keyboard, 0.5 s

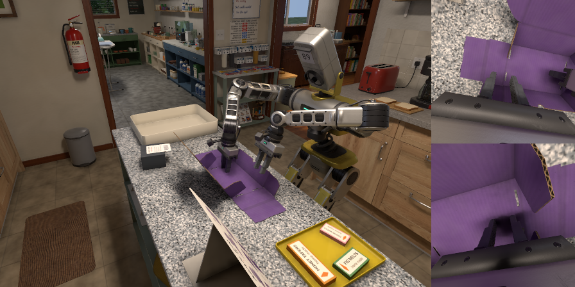R 38 673 1027, -10 99 -5, -44 0 90, 30. L 167 567 859, -32 93 -15, -43 0 90, 30. Base. Camera 1529, 0 47 88, 100 1 0

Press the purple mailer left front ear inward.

L> d102 f17 s2 i2 l4
